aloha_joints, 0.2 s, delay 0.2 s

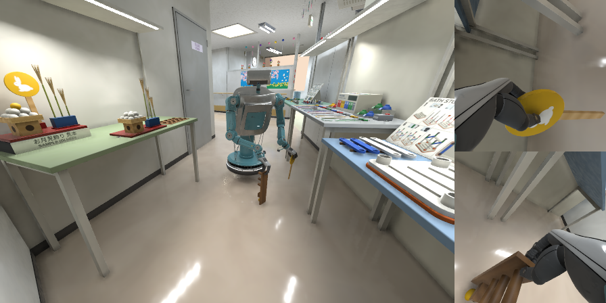R joints 34 8 -47 79 -16 -49 40, 532 -47 335, 2 -6 -100, 97 26 0, 7, tips 14 32 124, 21 53 125, 4 55 125. L joints -2 27 -24 101 -38 -73 68, 338 381 337, -22 43 -88, -87 -49 -2, 4, tips 15 -35 124, 21 -53 126, 4 -54 125. Torso joints 20. Base. Camera 1651 -719 1036, -89 26 -37, 29 96 -1
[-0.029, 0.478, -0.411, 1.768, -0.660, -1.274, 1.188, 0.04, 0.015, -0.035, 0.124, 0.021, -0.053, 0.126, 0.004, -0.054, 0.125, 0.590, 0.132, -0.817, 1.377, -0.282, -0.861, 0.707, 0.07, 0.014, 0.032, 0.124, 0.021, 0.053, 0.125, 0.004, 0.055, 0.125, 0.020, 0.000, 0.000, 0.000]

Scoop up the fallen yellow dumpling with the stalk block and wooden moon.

[-0.029, 0.478, -0.411, 1.769, -0.660, -1.275, 1.188, 0.00, 0.015, -0.050, 0.119, 0.020, -0.043, 0.122, 0.004, -0.049, 0.123, 0.590, 0.132, -0.817, 1.381, -0.280, -0.865, 0.705, 0.00, 0.016, 0.051, 0.118, 0.020, 0.042, 0.120, 0.004, 0.050, 0.123, 0.020, -0.019, -0.007, 0.000]
